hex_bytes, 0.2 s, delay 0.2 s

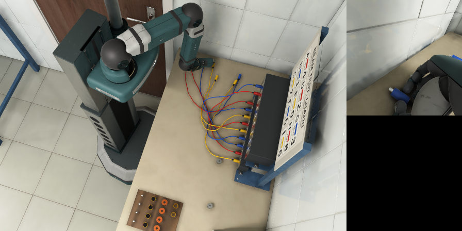R 168 1601 976, -1 88 47, 100 0 2, 9, tips 17 30 106, 18 64 108, 6 44 74. Base. Camera 2420, 0 93 38, 100 1 0

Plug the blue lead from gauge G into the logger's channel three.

800800800800800800FAE8048167FD8107DD7FD800800800800800800
